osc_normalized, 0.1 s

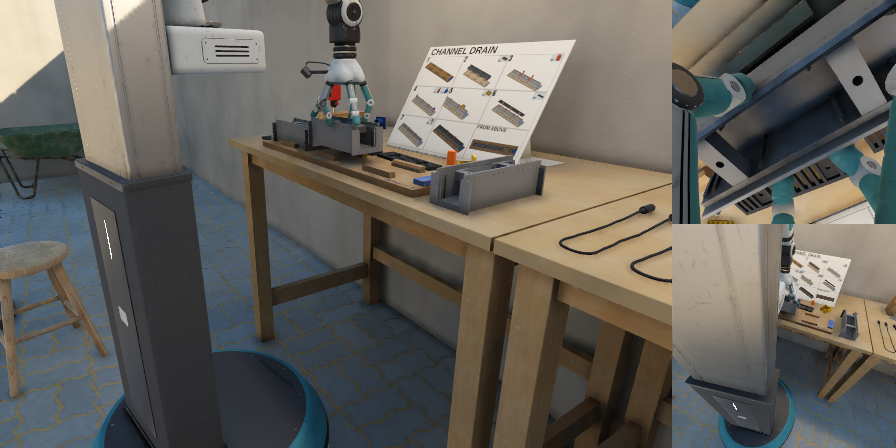R 434 -56 965, 0 0 -100, 98 -19 0, 70, tips 0 -44 147, 104 -34 137, 25 34 146, -26 34 146, -105 -35 136. Base. Camera -383 -900 1100, 64 69 -34, 73 -68 -1

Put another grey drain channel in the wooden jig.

[0.008, 0.018, -0.029, -0.002, 0.016, -0.001, 0.30, 0.000, 0.000, 0.000, 0.000, 0.000, 0.000, 0.000, 0.000, 0.000, 0.000, 0.000, 0.000, 0.000, 0.000, 0.000, 0.000, 0.000, 0.000]
